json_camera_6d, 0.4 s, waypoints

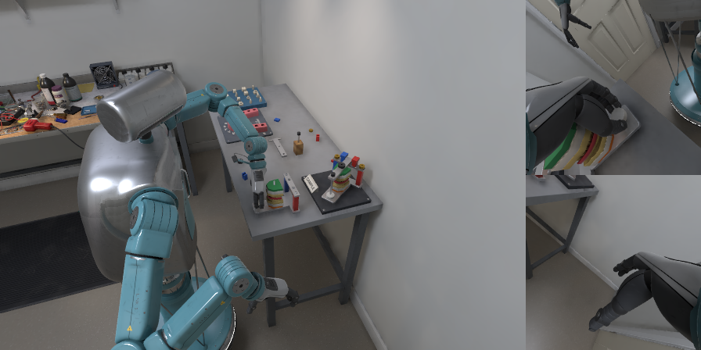R 22 353 899, -5 78 63, 96 -14 25, 96, tips 15 -12 123, 21 106 124, 4 106 125. L -19 105 1296, 3 76 65, -17 -64 75, 24, tips 16 -26 125, 24 -65 126, 6 -66 125. Base. Camera 963, -4 -76 -65
{"right": {"position": [0.022, 0.353, 0.899], "rotation": [-0.279, -0.615, 0.737, 0.959, -0.140, 0.247], "gripper": 0.096, "thumb": [0.015, -0.012, 0.123], "index": [0.021, 0.106, 0.124], "middle": [0.004, 0.106, 0.125]}, "left": {"position": [-0.019, 0.105, 1.296], "rotation": [-0.986, 0.130, -0.108, -0.167, -0.636, 0.754], "gripper": 0.024, "thumb": [0.016, -0.026, 0.125], "index": [0.024, -0.065, 0.126], "middle": [0.006, -0.066, 0.125]}, "base": [0.000, 0.000, 0.000]}

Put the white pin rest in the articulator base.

{"right": {"position": [0.022, 0.353, 0.899], "rotation": [-0.279, -0.615, 0.737, 0.959, -0.140, 0.247], "gripper": 0.096, "thumb": [0.015, -0.012, 0.123], "index": [0.021, 0.106, 0.124], "middle": [0.004, 0.106, 0.125]}, "left": {"position": [-0.018, 0.105, 1.299], "rotation": [-0.986, 0.127, -0.111, -0.167, -0.635, 0.754], "gripper": 0.010, "thumb": [0.018, -0.041, 0.121], "index": [0.023, -0.056, 0.123], "middle": [0.006, -0.061, 0.123]}, "base": [0.000, 0.000, 0.000]}
